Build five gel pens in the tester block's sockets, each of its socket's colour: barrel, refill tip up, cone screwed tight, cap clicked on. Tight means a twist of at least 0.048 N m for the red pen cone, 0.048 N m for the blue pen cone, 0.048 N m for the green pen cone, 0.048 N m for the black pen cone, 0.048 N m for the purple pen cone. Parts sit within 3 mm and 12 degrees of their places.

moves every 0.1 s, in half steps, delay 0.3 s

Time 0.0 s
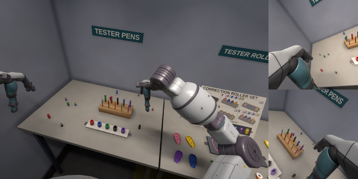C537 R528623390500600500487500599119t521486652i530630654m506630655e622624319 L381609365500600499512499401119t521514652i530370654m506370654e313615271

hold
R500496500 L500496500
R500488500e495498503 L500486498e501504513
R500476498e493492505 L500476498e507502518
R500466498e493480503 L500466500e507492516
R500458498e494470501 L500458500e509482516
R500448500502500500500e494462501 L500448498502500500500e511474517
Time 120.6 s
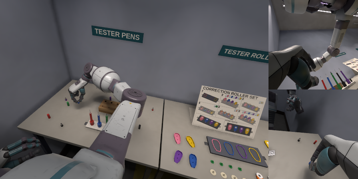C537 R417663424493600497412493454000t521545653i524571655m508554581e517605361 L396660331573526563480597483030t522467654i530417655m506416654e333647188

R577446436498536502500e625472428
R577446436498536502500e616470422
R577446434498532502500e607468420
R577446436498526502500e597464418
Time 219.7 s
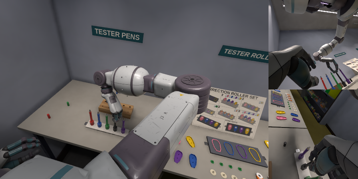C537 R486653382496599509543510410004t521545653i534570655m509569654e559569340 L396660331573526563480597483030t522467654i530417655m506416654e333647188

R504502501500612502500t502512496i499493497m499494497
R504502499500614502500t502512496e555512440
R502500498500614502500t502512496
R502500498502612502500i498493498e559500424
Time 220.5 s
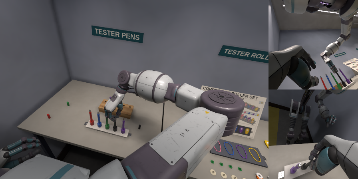C537 R487653382511599504409511459000t521548652i534571654m508566653e578571318 L396659331573526563480597483030t522467654i530417655m506416654e333647189

R500500500504580503500
R500500498502570502500i498491497m500497499
R500502498502566500500e512476470
R500502498502564500500
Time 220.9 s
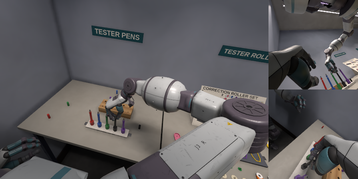C537 R487653382511599496404511526000t521548652i534571654m508565652e585566306 L396659331573526563480597483030t522467654i530417655m506416654e333647188

R498500500502562500500e510498480
R500500500502562500500
R500502500502562500500
R498500500502566498500
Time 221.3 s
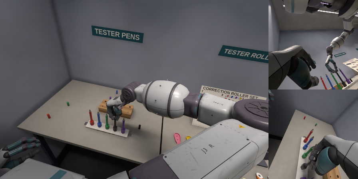C537 R486653381507599492428511568000t521548652i533571654m508565653e587563301 L396660331573526563480597483030t522467654i530417655m506416654e333647188

R498500500502570498500e495510515
R498500500502572498500
R498500500500578498500
R498502500500586498500e469508559
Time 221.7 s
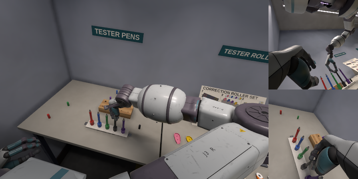C537 R486653381502599489469511594000t521548652i533571654m508565653e587566302 L396660331573526563480597483030t522467654i530417655m506416654e333647188

R498500502500594498500
R498500502500600498500e448506585
R496502501501600496500
R498500502499584496500e445508576
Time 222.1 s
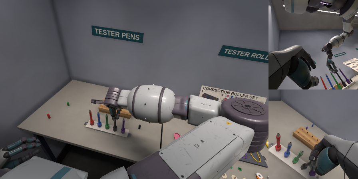C537 R486653381495599490532512594000t521548652i533571654m508565653e581568312 L396659331573526563480597483030t522467654i530417655m506416654e333647188

R498500500499560496500t502508498i499493498m500498500
R500500500499530496500t501502499i500498499m500499500
R500500500498508498500t500499500i500501500m500501500
hold
